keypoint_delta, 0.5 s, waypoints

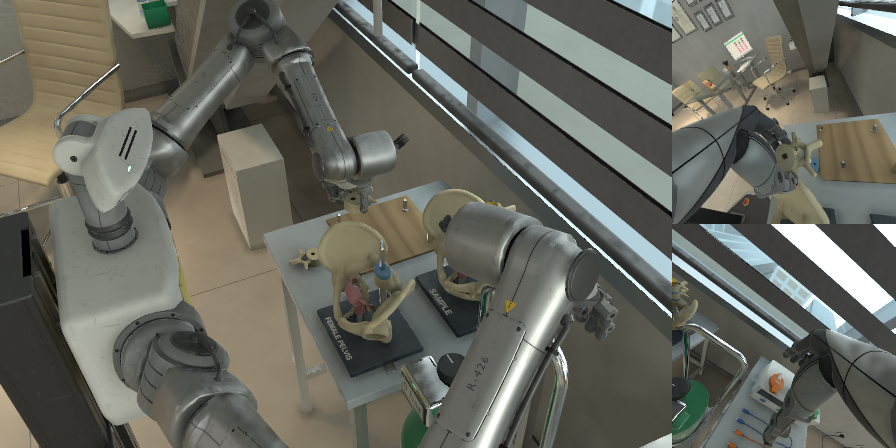R 219 653 552, 0 100 0, 93 0 37, 104, tips 9 -10 133, 25 112 135, 7 113 135, -11 113 131. L -20 854 1101, 16 97 17, 74 0 -67, 40, tips 14 -24 134, 26 -79 135, 7 -80 135, -11 -47 60. Base. Camera 1117, -4 64 77, 100 7 0

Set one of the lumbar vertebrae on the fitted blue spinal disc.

R500500500 L541478406486499477540500479t501483496i499509498m500509498r500500500 B500500500
